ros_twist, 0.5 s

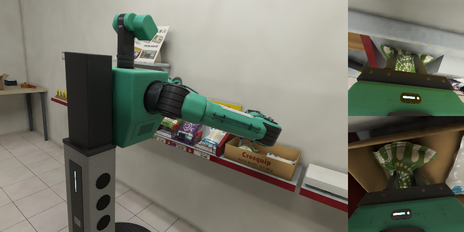R 649 -377 1, -11 1 -99, 3 -100 -1, 43. L 699 151 129, 27 0 -96, 1 -100 0, 44. Base. Camera -554 -712 496, 78 57 -26, 60 -79 8

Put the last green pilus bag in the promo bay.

right_twist: {linear: {x: -0.004, y: 0.000, z: 0.047}, angular: {x: 0.00, y: 0.00, z: 0.00}}
right_gripper: {position: 0.024}
left_twist: {linear: {x: 0.000, y: 0.000, z: 0.000}, angular: {x: 0.00, y: 0.00, z: 0.00}}
left_gripper: {position: 0.044}
cmd_vel: {linear: {x: 0.000, y: 0.000}, angular: {z: 0.000}}
